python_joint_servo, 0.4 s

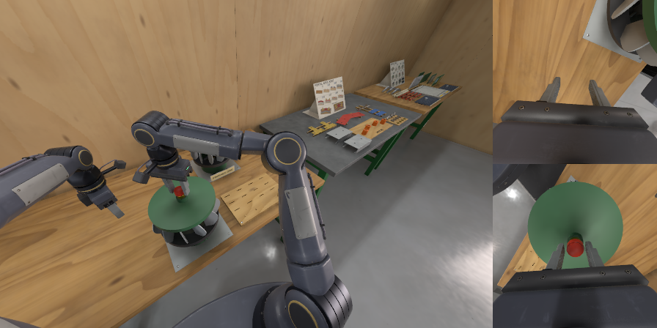R joints -14 50 54 67 -48 99 -86, 452 56 253, 0 0 -100, 51 86 0, 41. L joints 10 27 14 80 -27 76 -51, 513 284 177, 0 0 -100, -87 -50 0, 56. Torso joints 504. Base. Camera 52 -28 673, 70 -26 -66, -35 -94 0
right.servo_j([-0.241, 0.868, 0.950, 1.169, -0.837, 1.730, -1.500])
right.gripper.move(0.041)
left.servo_j([0.183, 0.471, 0.241, 1.391, -0.471, 1.329, -0.889])
left.gripper.move(0.056)
torso.move(0.504)
base.move(0.000, 0.000, 0.000)

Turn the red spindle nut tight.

right.servo_j([-0.241, 0.866, 0.949, 1.173, -0.836, 1.727, -1.498])
right.gripper.move(0.001)
